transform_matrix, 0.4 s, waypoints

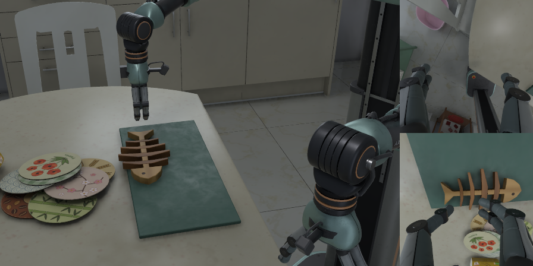R 338 -500 139, 0 0 -100, 55 84 0, 46, tips 0 -32 145, 12 31 147, -12 30 147. L 545 237 182, 0 0 -100, 0 -100 0, 126, tips 0 75 145, 12 -74 147, -12 -74 147. Base. Camera 1083 527 773, -60 -63 -49, -72 69 0
right matrix: -0.836 0.548 -0.003 0.338 0.548 0.836 -0.001 -0.500 0.002 -0.003 -1.000 0.139; gripper: 0.046; thumb: 0.000 -0.032 0.145; index: 0.012 0.031 0.147; middle: -0.012 0.030 0.147
left matrix: 1.000 0.000 -0.003 0.545 0.000 -1.000 0.002 0.237 -0.003 -0.002 -1.000 0.182; gripper: 0.126; thumb: 0.000 0.075 0.145; index: 0.012 -0.074 0.147; middle: -0.012 -0.074 0.147
base: 0.000 0.000 0.000

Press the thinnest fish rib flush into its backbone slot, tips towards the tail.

right matrix: -0.836 0.548 -0.002 0.339 0.548 0.836 0.001 -0.498 0.003 0.000 -1.000 0.143; thumb: 0.000 -0.033 0.145; index: 0.012 0.030 0.147; middle: -0.012 0.031 0.146
left matrix: 1.000 0.000 -0.001 0.544 0.000 -1.000 0.002 0.237 -0.001 -0.002 -1.000 0.182
